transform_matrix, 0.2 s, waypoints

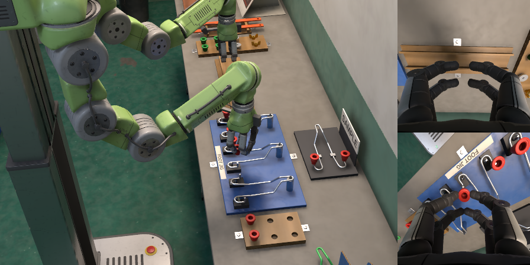R 470 -55 109, 0 0 -100, 58 81 0, 18, tips 18 -15 147, 18 18 147, -18 7 143, -18 -6 143. L 498 430 108, 0 0 -100, 1 100 0, 16, tips 19 16 130, 18 -16 131, -18 -16 131, -18 16 131. Base. Camera 261 -1222 1179, 5 76 -65, 99 -11 -4
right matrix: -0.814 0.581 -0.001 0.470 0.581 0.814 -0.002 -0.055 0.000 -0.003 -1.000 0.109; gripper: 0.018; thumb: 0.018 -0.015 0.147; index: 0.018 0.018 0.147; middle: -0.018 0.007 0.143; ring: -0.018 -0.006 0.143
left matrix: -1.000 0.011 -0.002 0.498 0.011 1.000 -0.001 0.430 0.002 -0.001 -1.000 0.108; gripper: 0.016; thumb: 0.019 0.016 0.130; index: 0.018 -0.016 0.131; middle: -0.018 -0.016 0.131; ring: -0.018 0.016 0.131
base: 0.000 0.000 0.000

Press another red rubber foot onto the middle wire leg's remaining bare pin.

right matrix: -0.814 0.581 0.000 0.470 0.581 0.814 0.002 -0.056 0.001 0.002 -1.000 0.104; gripper: 0.003; thumb: 0.018 -0.006 0.143; index: 0.018 0.004 0.142; middle: -0.018 0.003 0.142; ring: -0.018 -0.003 0.142
left matrix: -1.000 0.011 -0.002 0.498 0.011 1.000 -0.001 0.429 0.002 -0.001 -1.000 0.108; thumb: 0.019 0.017 0.130
